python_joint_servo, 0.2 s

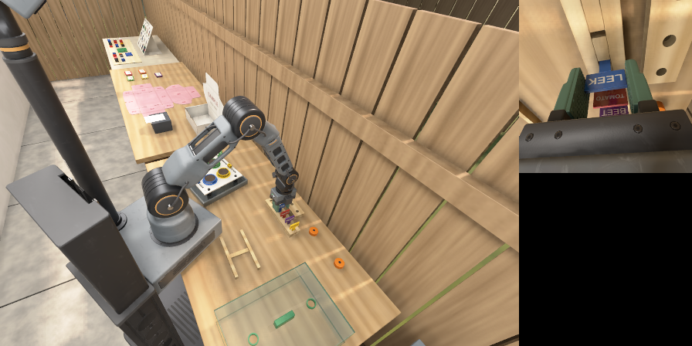R joints 26 46 106 0 28 -90, 455 -191 862, 0 0 -100, 90 -43 0, 44. Torso joints 577. Base. Camera -200 -493 1691, 62 40 -67, 59 -80 6
arm.servo_j([0.451, 0.805, 1.855, -0.002, 0.482, -1.579])
arm.gripper.move(0.044)
torso.move(0.577)
base.move(0.000, 0.000, 0.000)

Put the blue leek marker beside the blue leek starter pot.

arm.servo_j([0.433, 0.722, 1.905, -0.002, 0.516, -1.526])
arm.gripper.move(0.039)
